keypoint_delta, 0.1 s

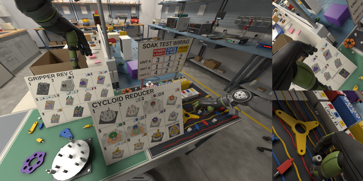R 422 507 357, 0 100 0, -76 0 65, 28, tips 15 25 124, 24 68 125, 6 68 125, -10 40 66, -21 39 59. L -204 137 342, 0 100 0, 0 0 -100, 96, tips 15 12 123, 21 -106 124, 4 -106 125, -13 -107 122, -28 -104 102. Base. Head 0 41. Camera 1401, 0 66 75, 100 0 0

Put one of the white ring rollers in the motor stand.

R502501501491501506507501493t500505500i500495500m500495500r500500501l500500500 L500500500500500500500500500 E501500
